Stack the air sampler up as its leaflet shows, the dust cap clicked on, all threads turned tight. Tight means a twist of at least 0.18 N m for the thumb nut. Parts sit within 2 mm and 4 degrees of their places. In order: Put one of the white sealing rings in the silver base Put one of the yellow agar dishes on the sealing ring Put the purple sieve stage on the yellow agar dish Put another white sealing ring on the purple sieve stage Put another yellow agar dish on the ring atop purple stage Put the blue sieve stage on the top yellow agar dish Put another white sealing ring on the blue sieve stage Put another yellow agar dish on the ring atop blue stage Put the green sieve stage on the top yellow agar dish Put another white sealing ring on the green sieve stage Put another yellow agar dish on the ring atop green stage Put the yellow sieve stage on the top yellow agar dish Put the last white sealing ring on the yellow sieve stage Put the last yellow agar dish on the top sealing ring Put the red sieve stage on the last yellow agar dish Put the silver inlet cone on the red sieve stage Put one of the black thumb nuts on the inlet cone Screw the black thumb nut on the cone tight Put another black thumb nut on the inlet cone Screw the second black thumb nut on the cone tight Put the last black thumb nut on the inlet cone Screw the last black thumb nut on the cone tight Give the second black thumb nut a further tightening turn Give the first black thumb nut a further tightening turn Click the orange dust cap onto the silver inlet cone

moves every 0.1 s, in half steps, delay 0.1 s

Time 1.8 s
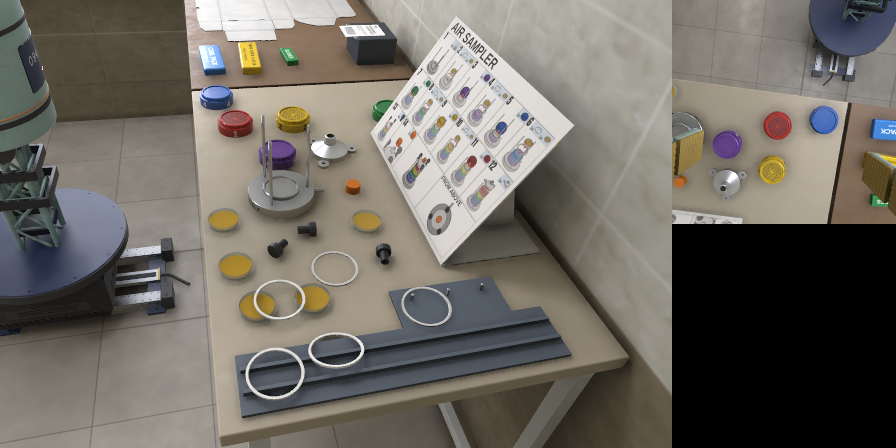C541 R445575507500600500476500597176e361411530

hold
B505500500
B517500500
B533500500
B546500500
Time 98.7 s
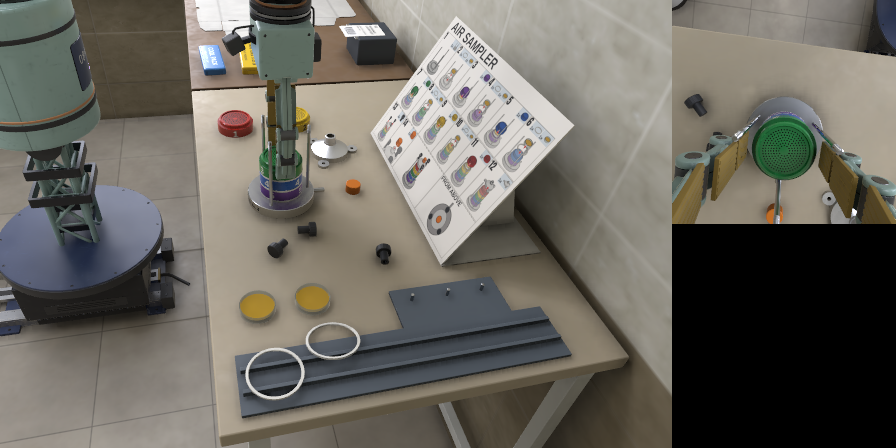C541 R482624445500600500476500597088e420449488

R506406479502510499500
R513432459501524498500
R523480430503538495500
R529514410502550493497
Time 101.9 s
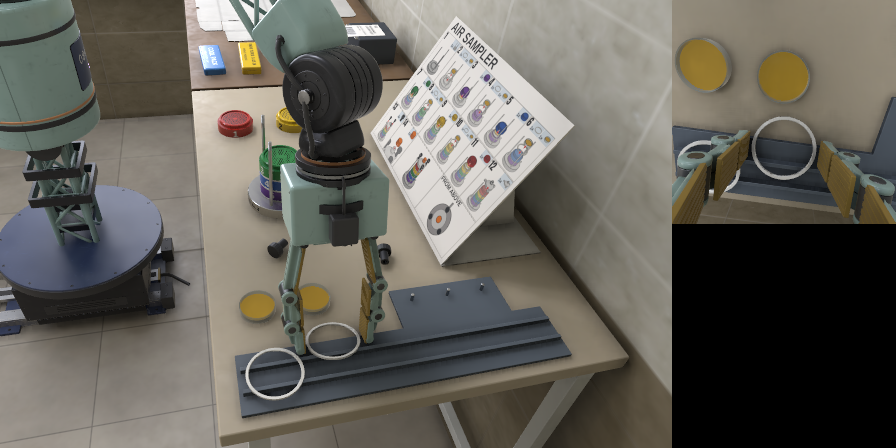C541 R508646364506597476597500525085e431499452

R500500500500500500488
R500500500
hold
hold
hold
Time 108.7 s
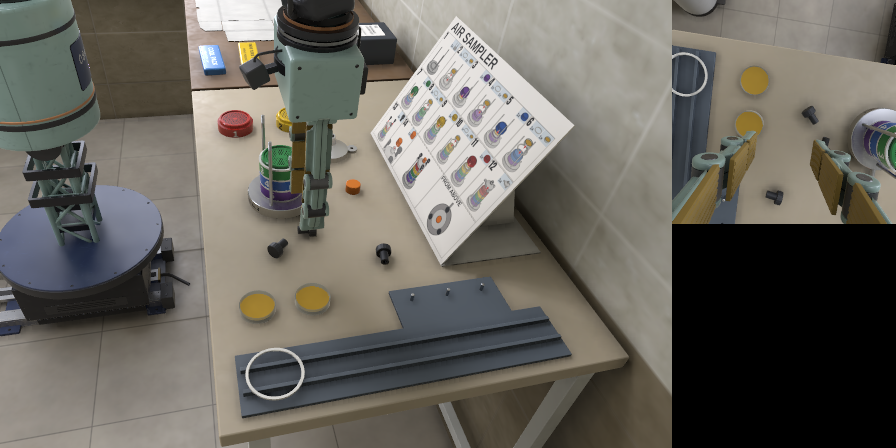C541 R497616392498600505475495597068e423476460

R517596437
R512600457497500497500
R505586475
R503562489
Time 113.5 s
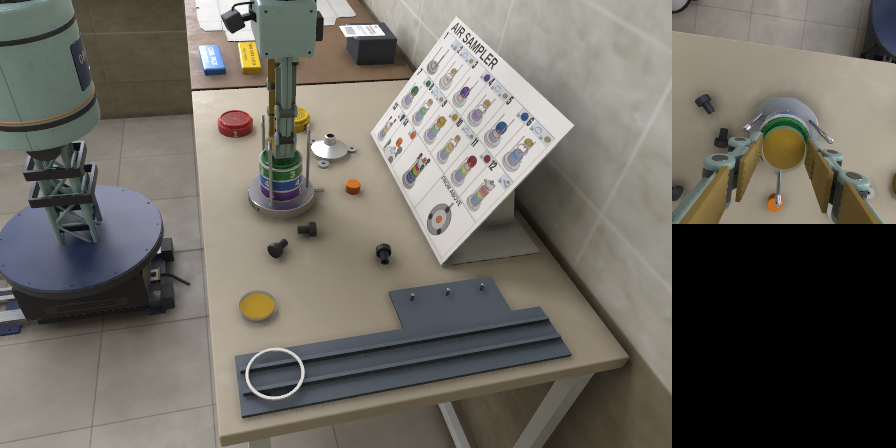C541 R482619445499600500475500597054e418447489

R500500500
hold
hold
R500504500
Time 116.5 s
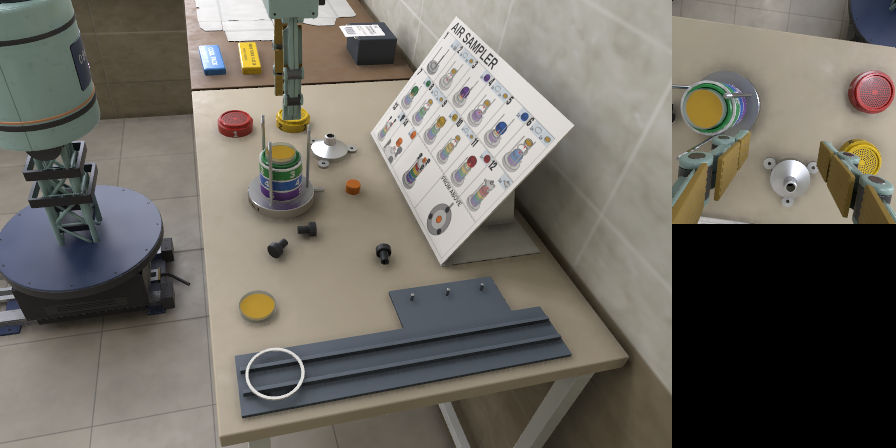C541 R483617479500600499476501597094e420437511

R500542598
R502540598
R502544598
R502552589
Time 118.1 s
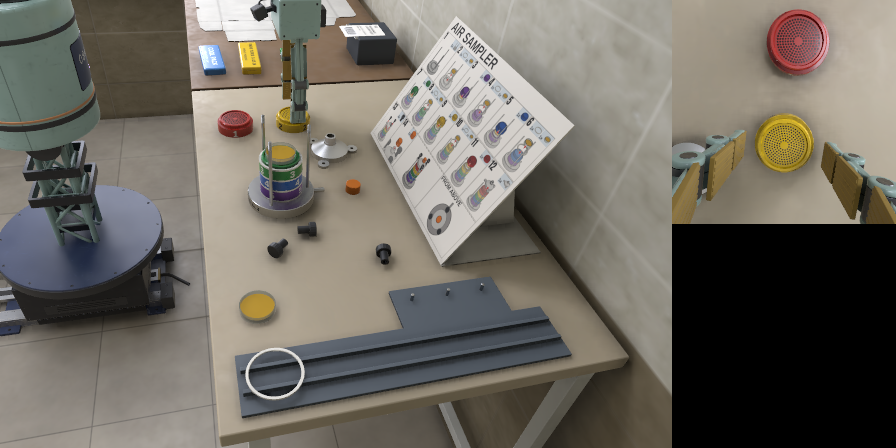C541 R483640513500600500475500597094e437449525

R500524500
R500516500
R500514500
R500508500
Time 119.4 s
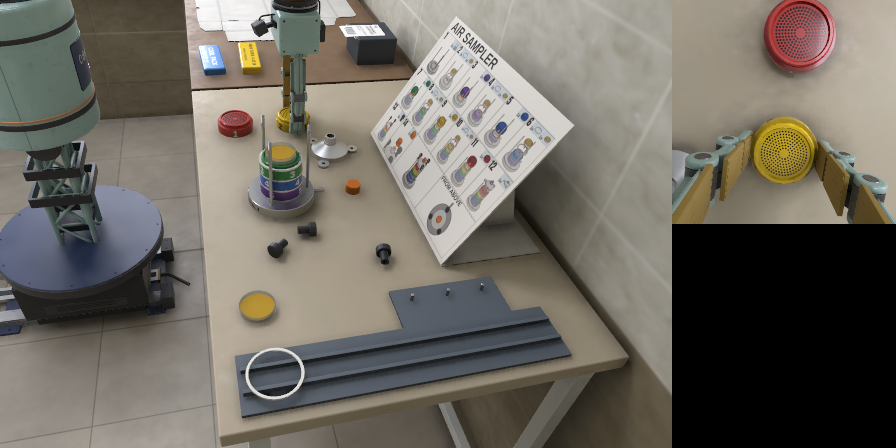C541 R483646513500600500476500597076e440452524

R500500500500500500495
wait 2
R500480500
R499456498
R499424490
R499408477
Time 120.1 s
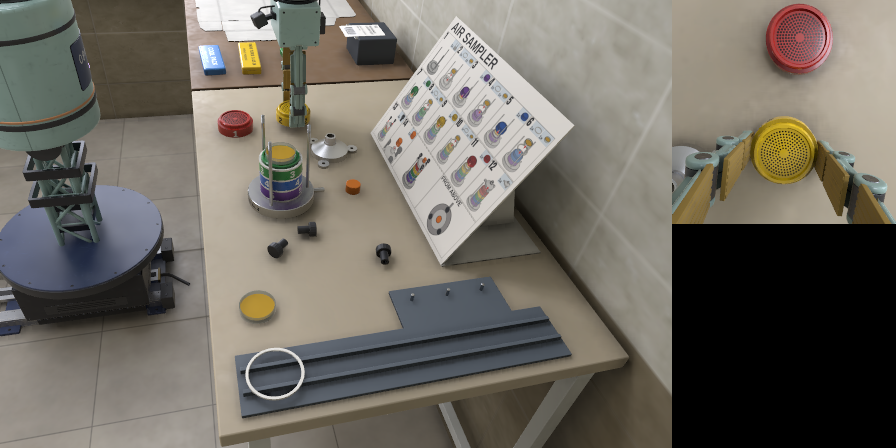C541 R483640513500600500475500597076e438449525

R500402458
R501410439
R499428421
R498440411
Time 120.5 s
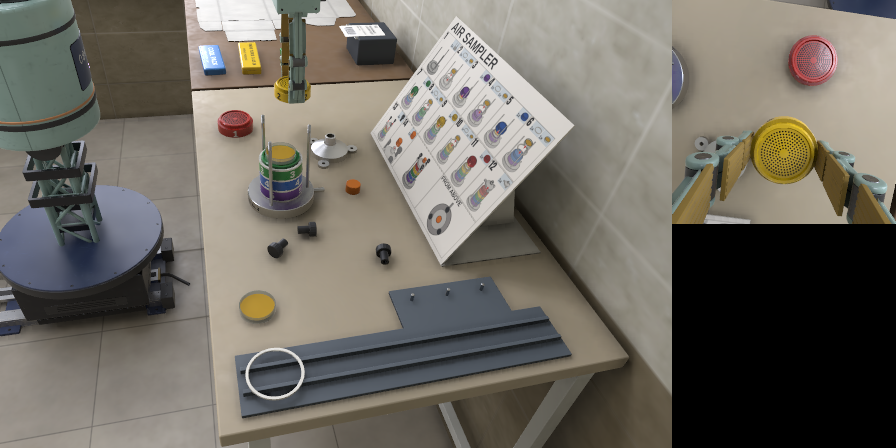C541 R483620501500600501475499597076e423436521

R499448404
R500450402
R499452400
R497454401
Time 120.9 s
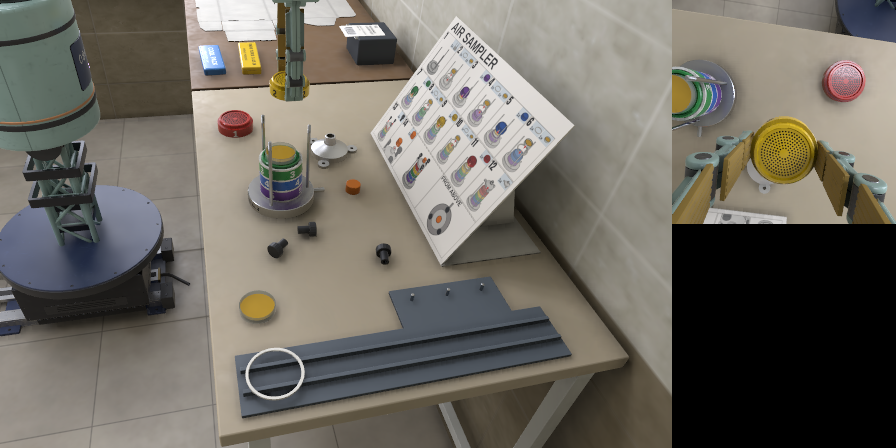C541 R483609481500600502475498597076e415433512

R497454401
R499454400
R499460398
R499474398
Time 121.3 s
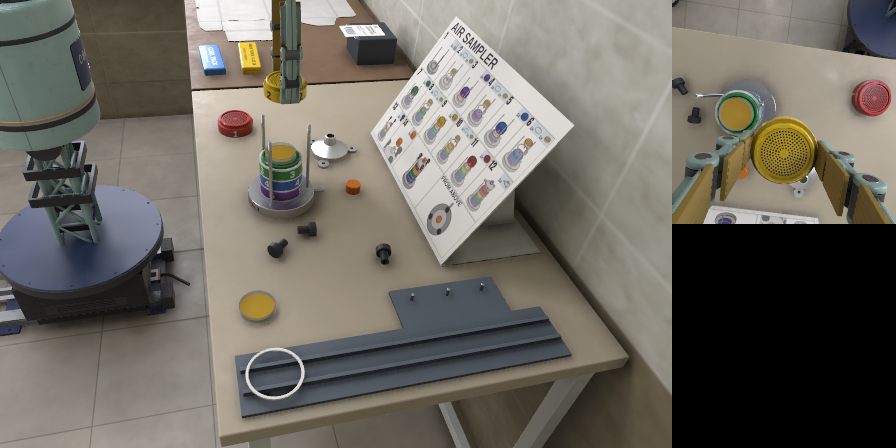C541 R483600460500600502475498597076e410433503

R498512411
R499550427
R500586458
R501594481
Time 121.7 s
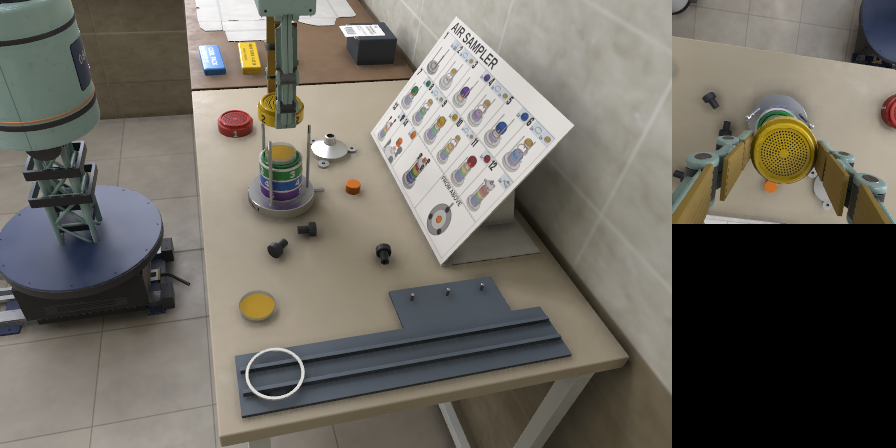C541 R482607445499600502476498597076e414441492

R501580498
R501556504
R499528504
hold
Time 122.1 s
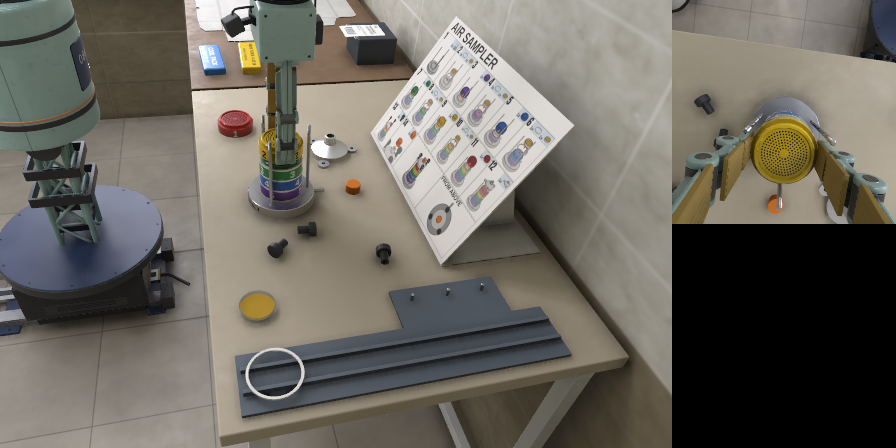C541 R482620445500600500475500597076e419447489

hold
hold
R501502502
R501506502
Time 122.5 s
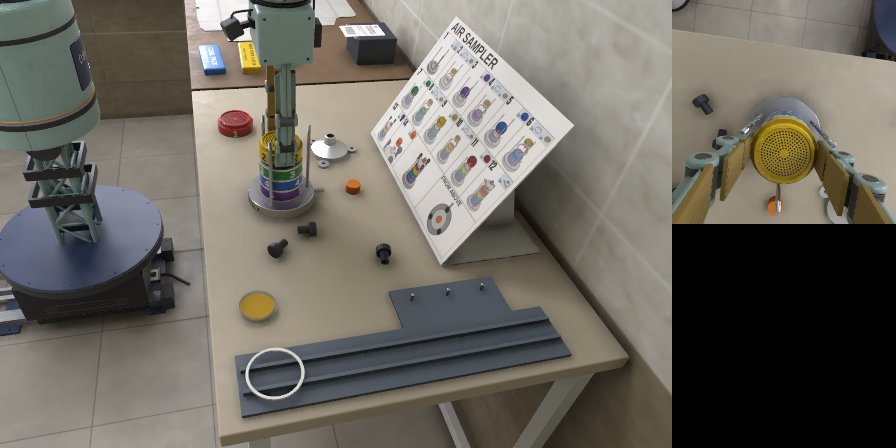C541 R482620445500600500475500597076e418447489

R500510500
R500510500
R500508500
R500506500
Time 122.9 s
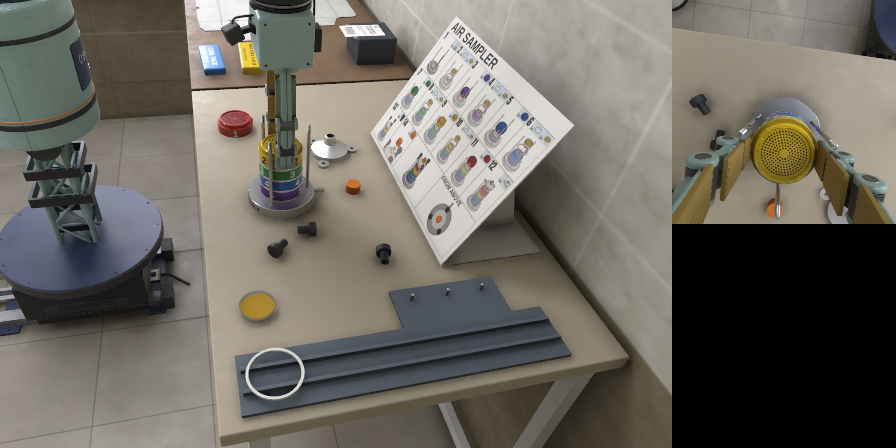C541 R482622445500600500476500597076e420448488

R500504500
hold
hold
R502502499500500500512
hold
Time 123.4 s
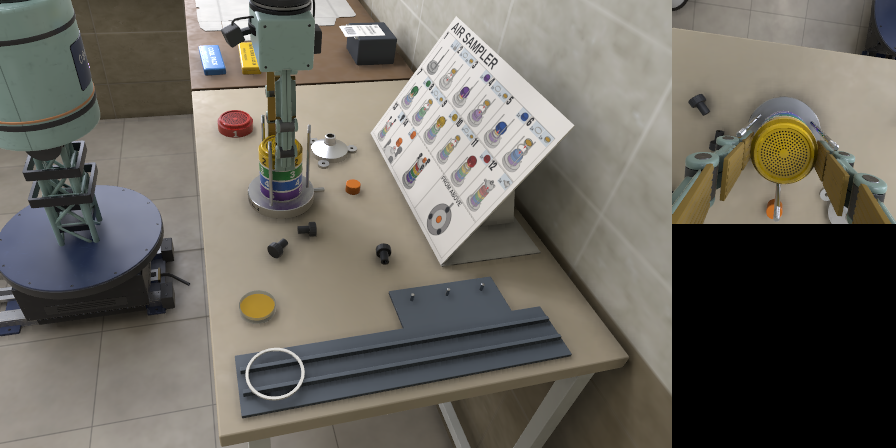C541 R482623445500600500476500597076e420448488

hold
hold
hold
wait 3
R500478500
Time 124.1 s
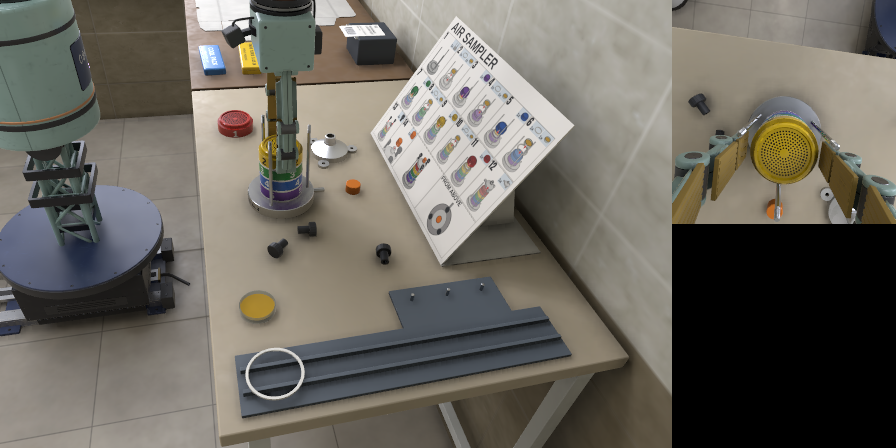C541 R483623445500600500475500597088e420448488

R500452500
R499418498
R499404490
R502406464
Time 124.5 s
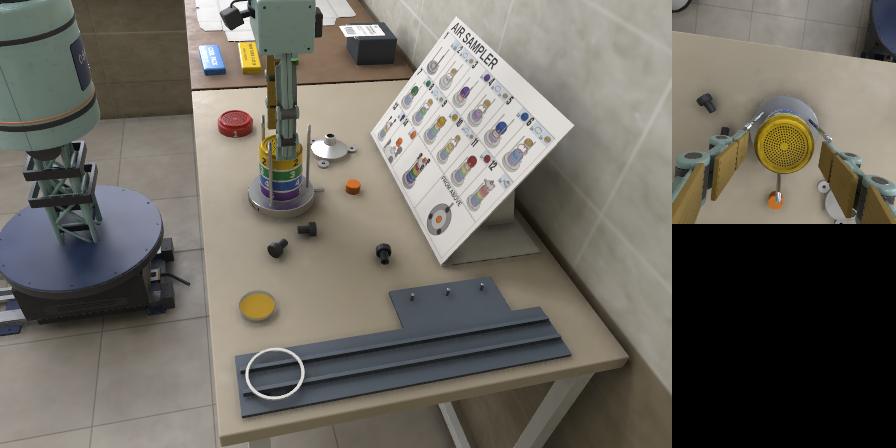C541 R483614445500600500475500597088e416443491

R504426436
R506470408
R506508396501500502497
R509534389
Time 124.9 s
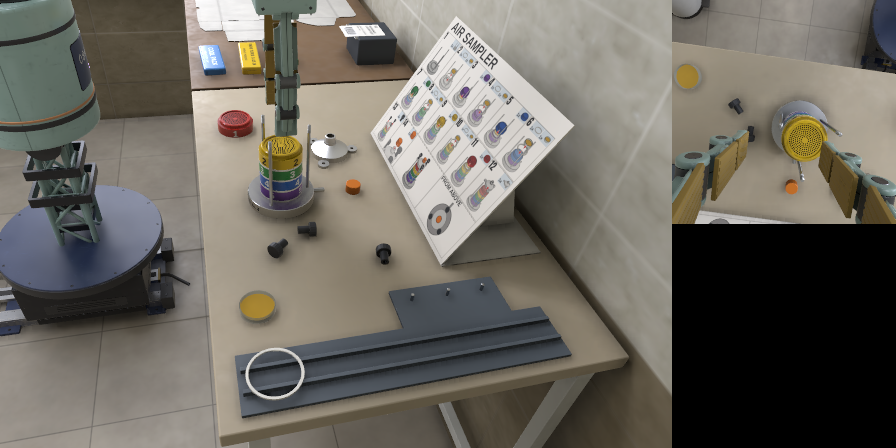C541 R483599433500600500475500597088e410440489

R506540388
R506542388
R506544388
R507544389
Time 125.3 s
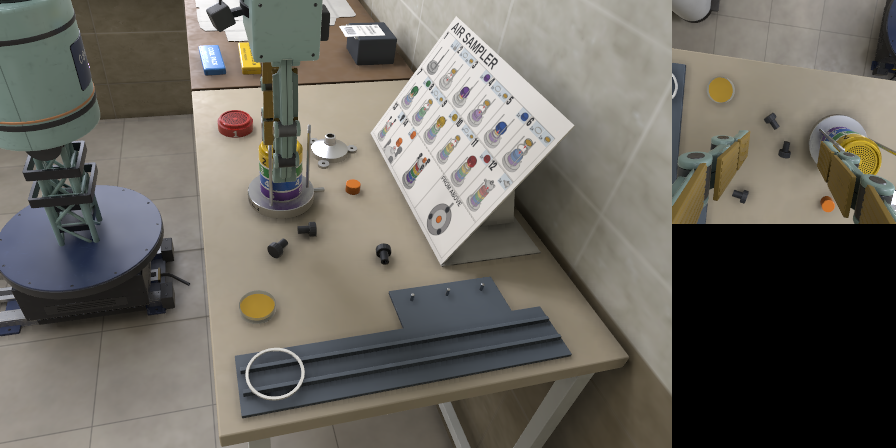C541 R485605411499600502475498597085e414453474

R507542389
R509544389
R509544389
R506544388
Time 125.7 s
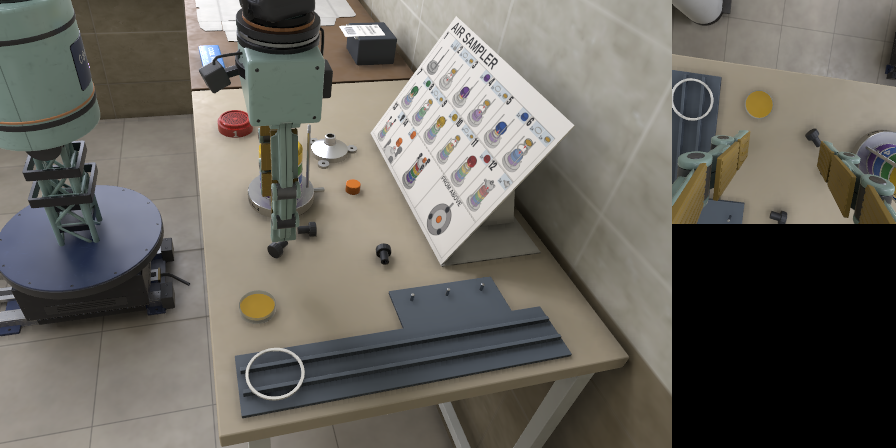C541 R486614386499600502475498597085e417473456

R507544389
R507544389
R509546389
R506554396
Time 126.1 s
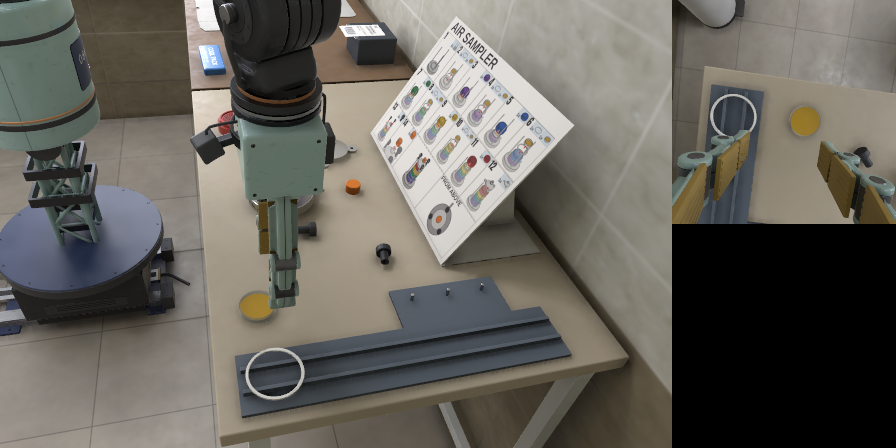C541 R488622364499600502475498597085e418494442

R506562408
R504564438
R503554468
R502532491
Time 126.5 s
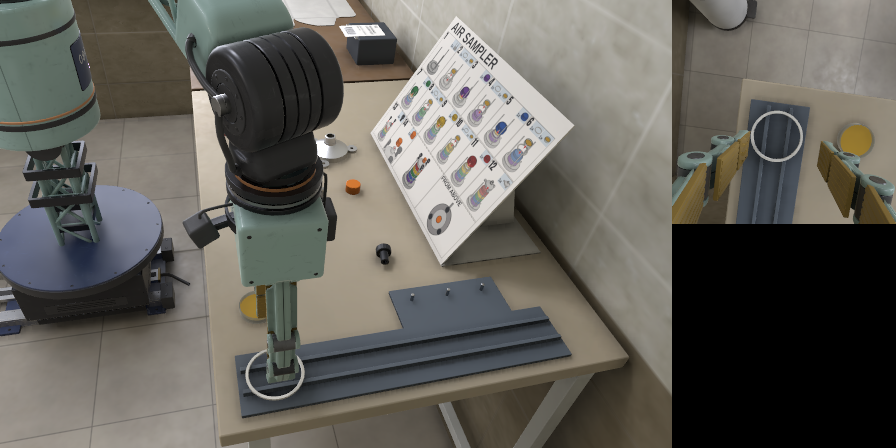C541 R489632349499600502475498597085e419512435

hold
hold
hold
R502514499
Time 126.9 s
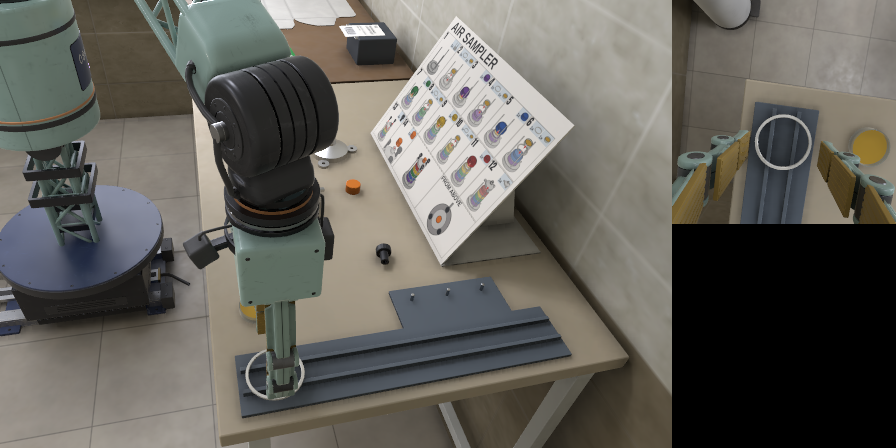C541 R489636348499600500475500597085e419514434

R502528499
R502534499
R500528500
R500516500
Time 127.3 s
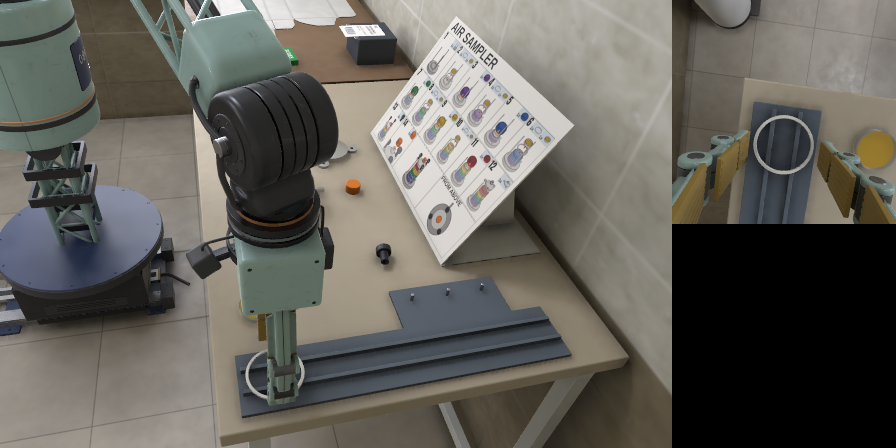C541 R489641347499600500475500597085e420517434

R500514500
R500508500
R500506500
hold
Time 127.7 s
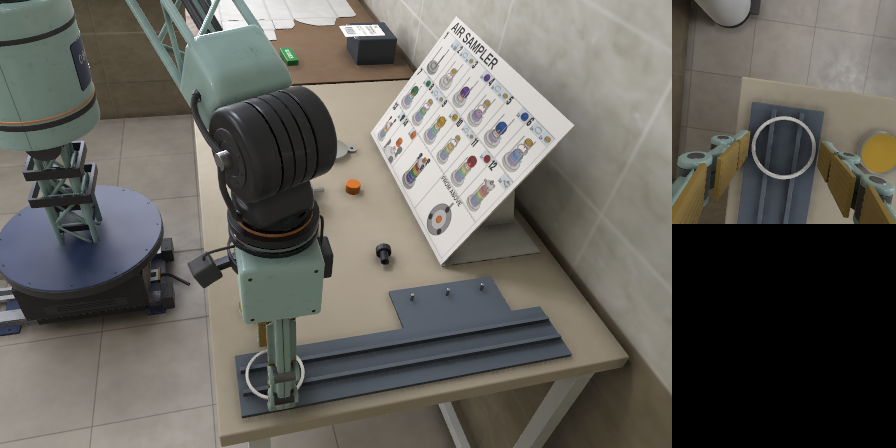C541 R489644347500600500475500597085e420518434

R500502500500500500488
hold
hold
hold
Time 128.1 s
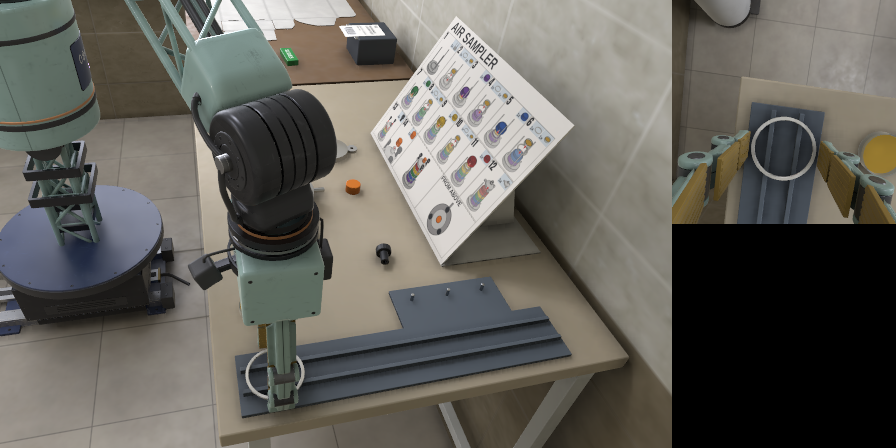C541 R489644347499600500475500597077e420518434

hold
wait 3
R500478500
R501454502
R498422509
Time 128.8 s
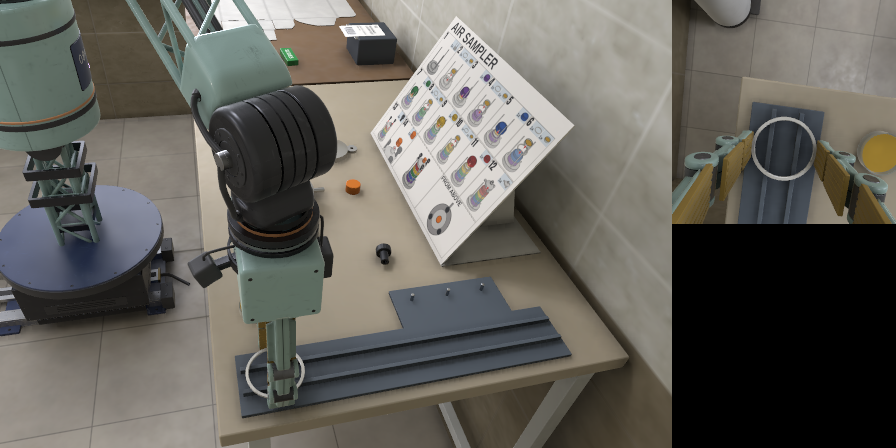C541 R489640347500600500475500597077e420515434

R497410520
R497400539
R496406556
R495422575502500501500
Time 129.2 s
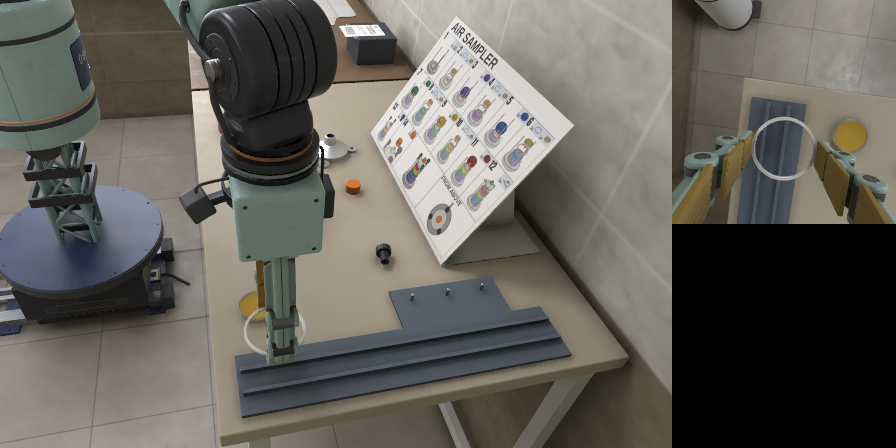C541 R489621355501600499476501597077e417496441

R493436588
R492452600
R494464606
R493472609
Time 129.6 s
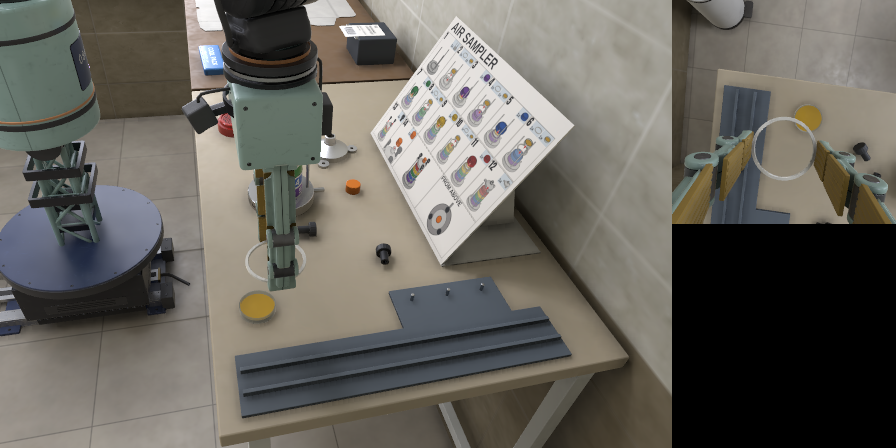C541 R487610374501600498476502597077e415474454

R493474609
R493474609
R492474607
R492476607
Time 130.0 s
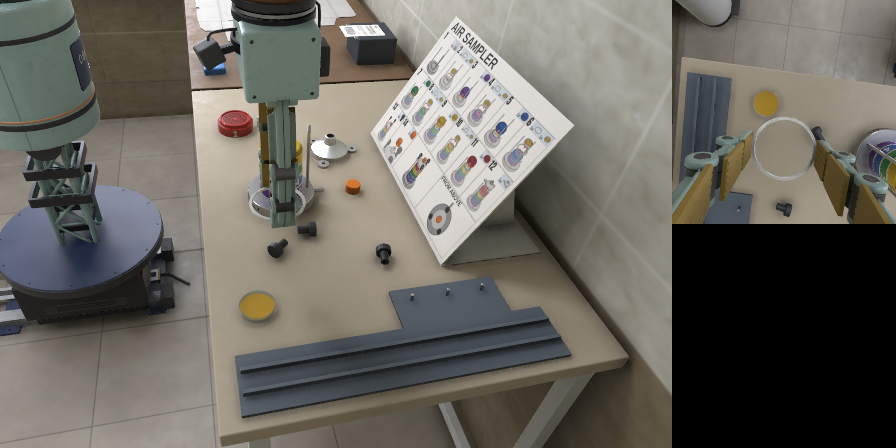C541 R486605396501600498476502597077e413458467

R493476609
R495476608
R495474608
R493476609
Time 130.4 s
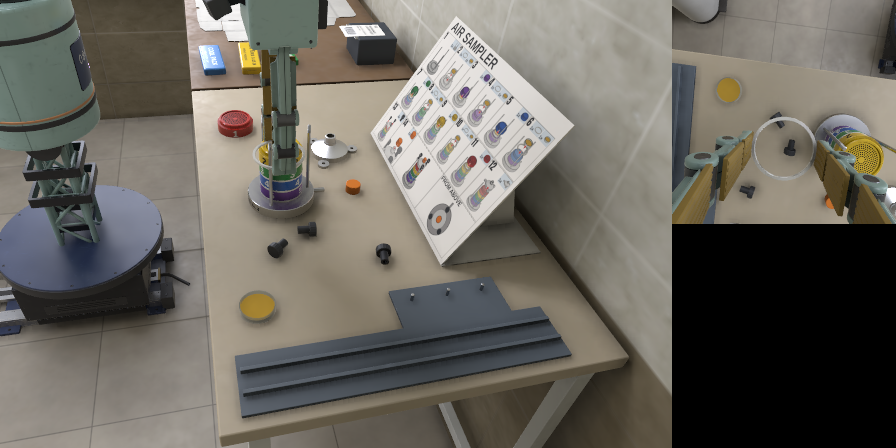C541 R484600415501600498476502597077e411448478

R493484609
R494506604
R495534595
R495568568
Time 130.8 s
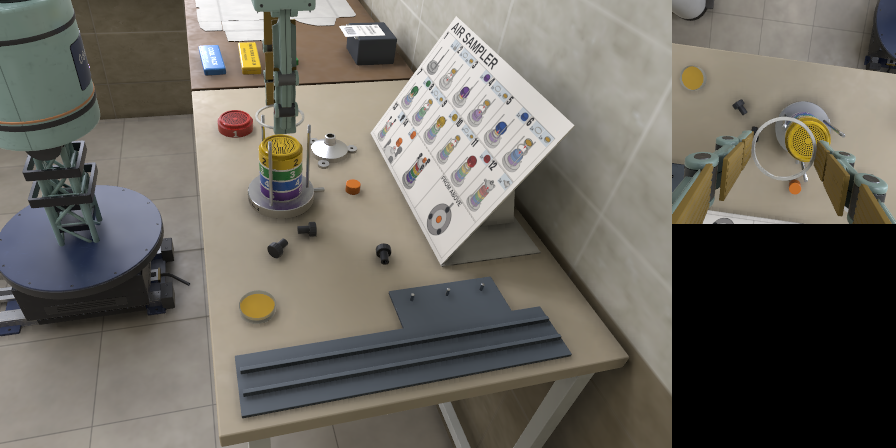C541 R483600440501600498476502597077e410438493

R497588539
R498580515
R501556504
R500526500
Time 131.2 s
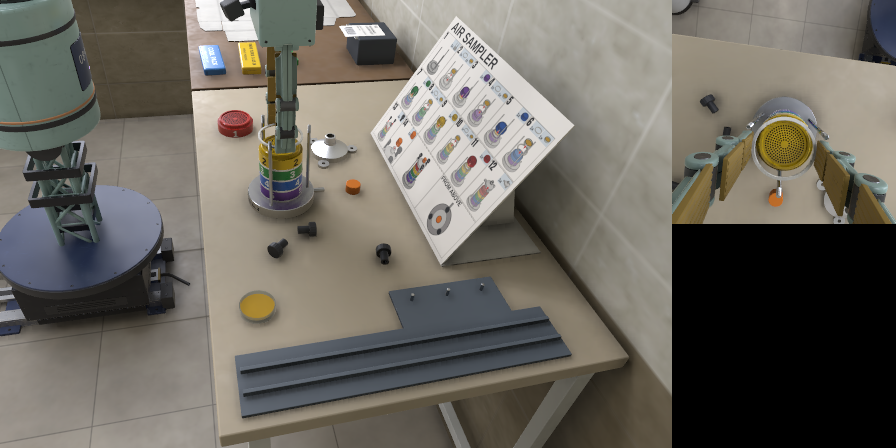C541 R482615445499600500475500597077e417444490

R500510500
hold
hold
R502504499
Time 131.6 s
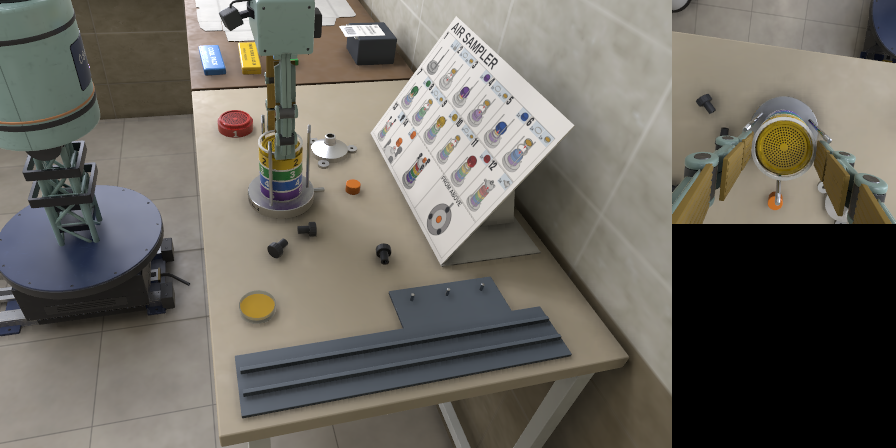C541 R482617445500600500476500597077e417445490

R502506499
R500508500
R500508500
R500508500
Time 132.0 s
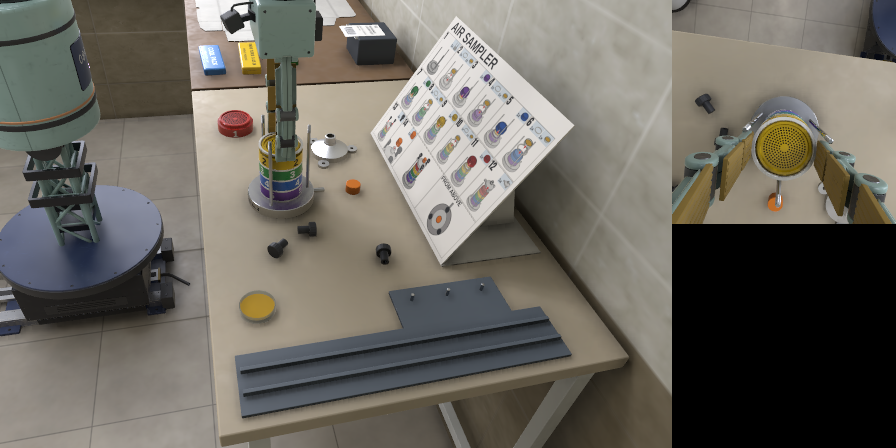C541 R482618445500600500476500597077e418446490

R500508500
hold
hold
hold
R500500500500500500510
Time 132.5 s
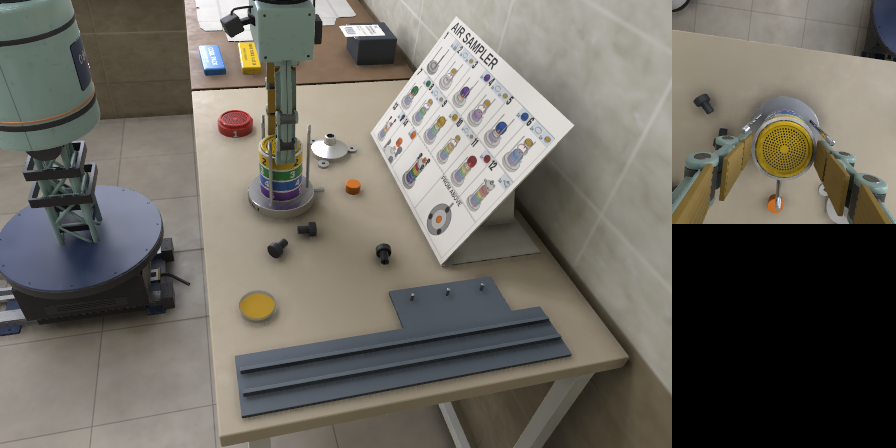C541 R482619445500600500476500597077e418446489

R500500500500500500509
hold
hold
hold
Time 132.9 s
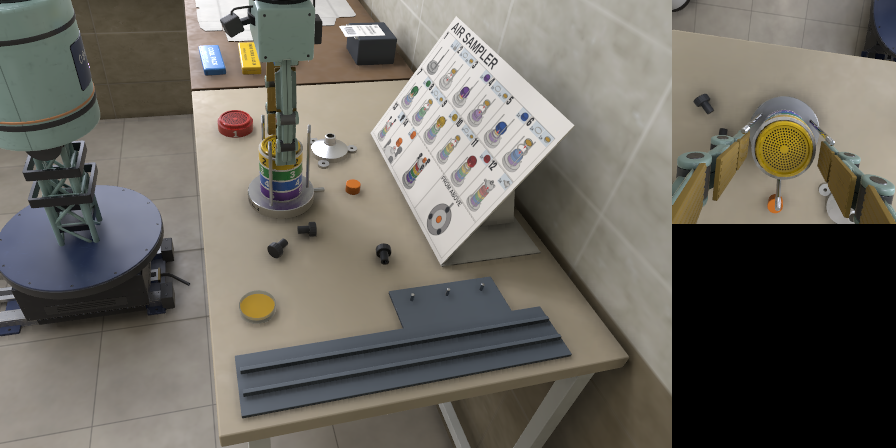C541 R482619445500600500476500597086e418446489

hold
R500480500
R500456500
R501424496
R500410485
R498422459
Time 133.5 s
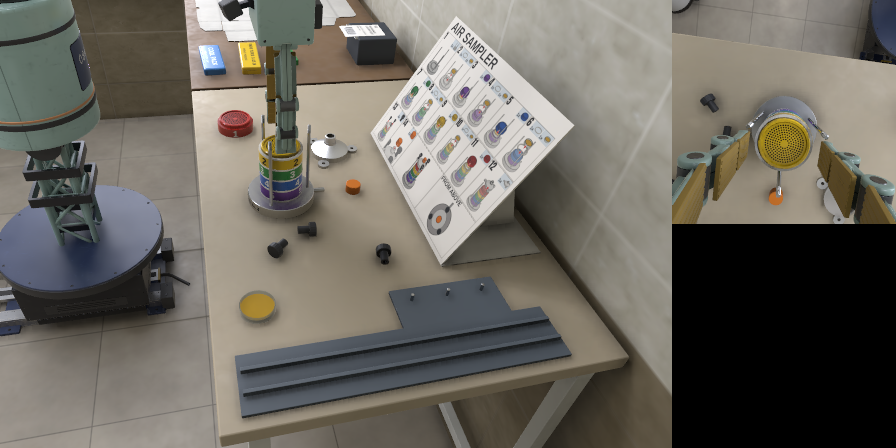C541 R483608444500600500475500597086e412439493

R498450430501500502482
R497492405
R494520395
R493538393
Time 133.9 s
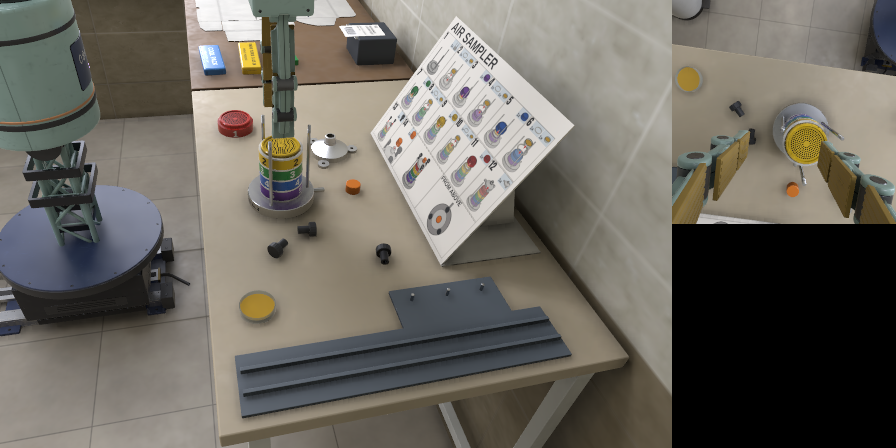C541 R482599432500600500475500597082e410440488

R494548397
R495554399
R496558401
R496562403
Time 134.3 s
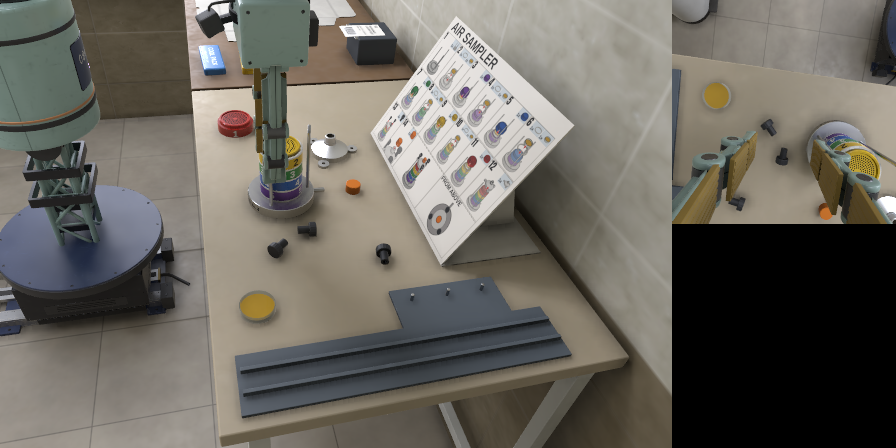C541 R481610409499600502475498597068e413456470

R495562406
R495566406
R495568407
R496572416
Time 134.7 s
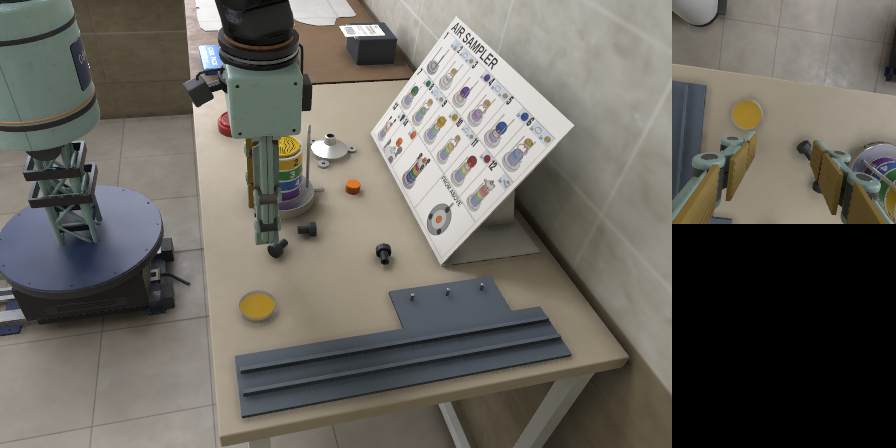C541 R480620392499600502475498597068e415467459

R495576428
R499568454
R499554477495500497500
R500528494
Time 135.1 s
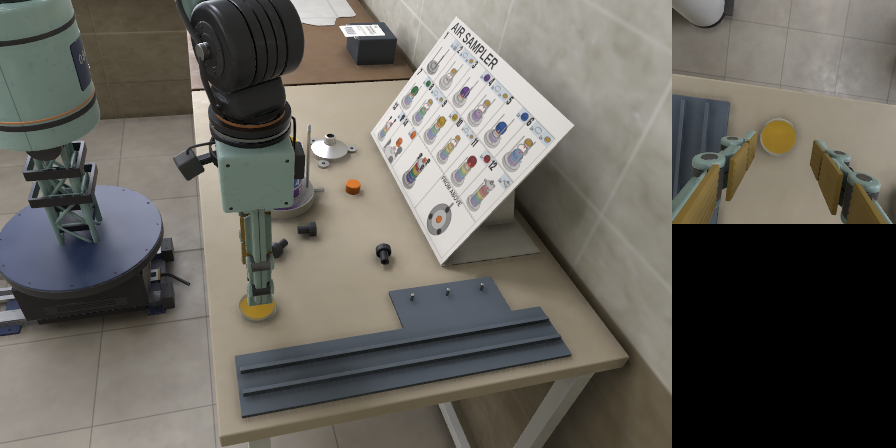C541 R479635378499600502476498597068e416482449

R498512499
hold
hold
R500514500
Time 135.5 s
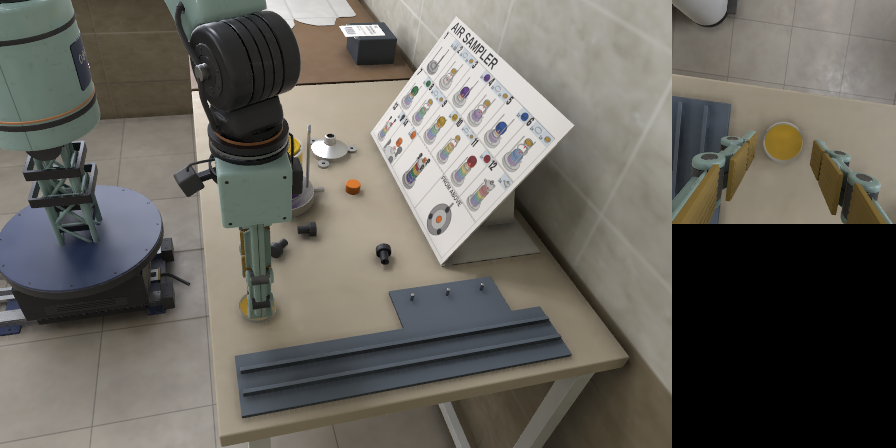C541 R479638377500600500475500597068e417483448

R500528500
R502534499
R502526499
R500516500
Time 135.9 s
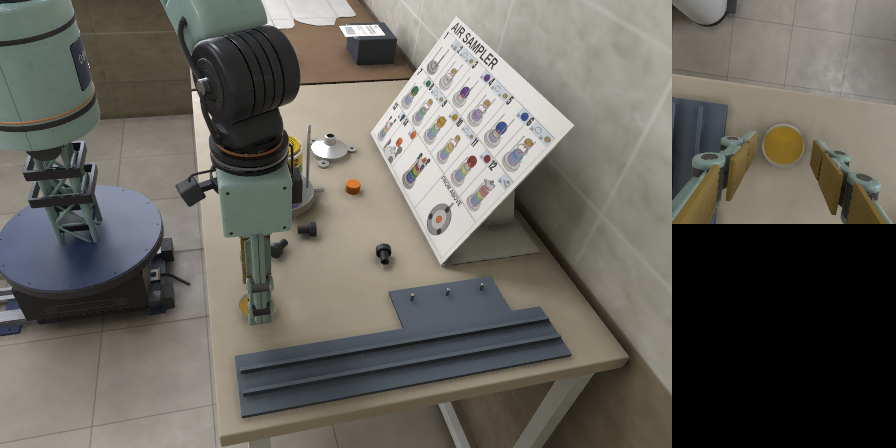C541 R479643377500600500475500597068e418487447

R500514500
R500510500
R500506500
hold
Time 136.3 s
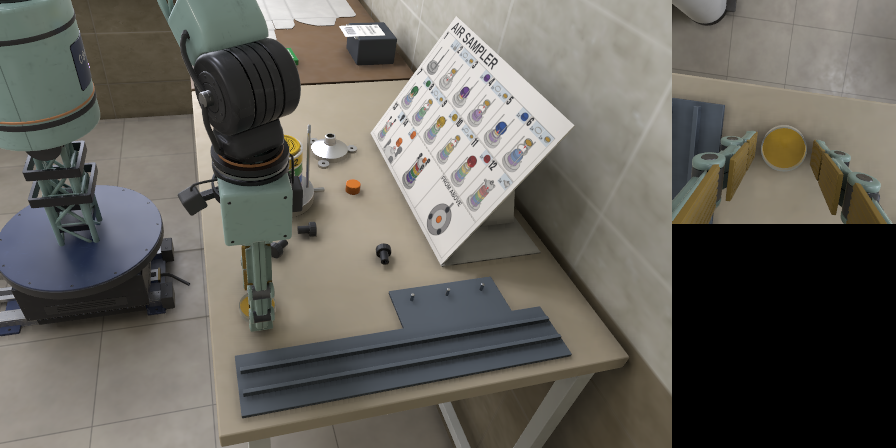C541 R480646377500600500475500597068e418488446

R500502500500500500483
R500500500
hold
hold
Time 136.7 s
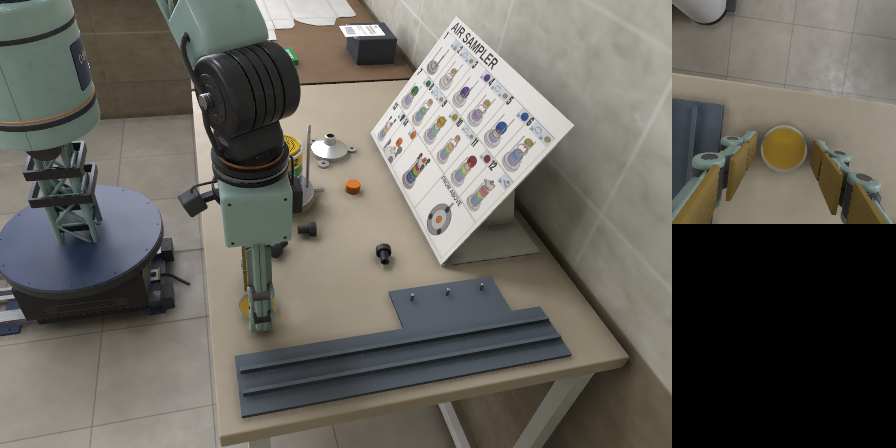C541 R479646377500600500475500597062e418488446

hold
hold
R500500500500500500496
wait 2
R500478500
R501452502
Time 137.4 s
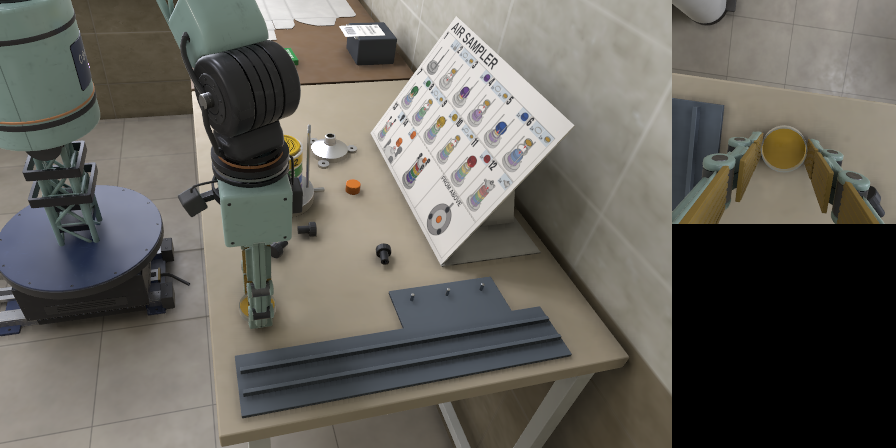C541 R479645377500600500475500597054e418487447

R500420513
R502404527
R502400548
R503408566
